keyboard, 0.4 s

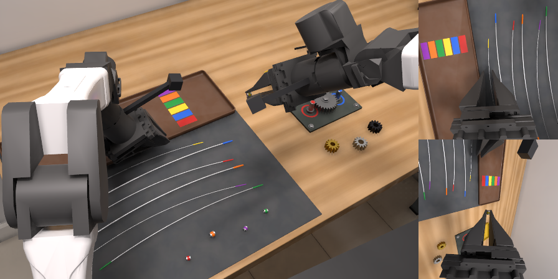R 104 524 527, -44 73 52, -33 -67 67, 7. L -57 657 528, 39 90 19, 45 0 -89, 15. Camera 713, 4 78 62, 100 -5 0

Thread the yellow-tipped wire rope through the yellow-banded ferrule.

R> x7 L> d1 f11 s1 k1
